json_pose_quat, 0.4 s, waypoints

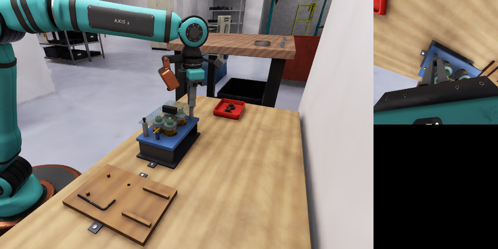R 758 294 143, 0 -1 -100, 58 -82 1, 9. Camera 952 -309 412, -29 82 -49, 94 33 0
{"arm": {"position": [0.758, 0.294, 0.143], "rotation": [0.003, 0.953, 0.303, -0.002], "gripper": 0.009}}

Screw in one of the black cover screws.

{"arm": {"position": [0.758, 0.295, 0.142], "rotation": [0.003, 0.950, 0.311, -0.001], "gripper": 0.019}}
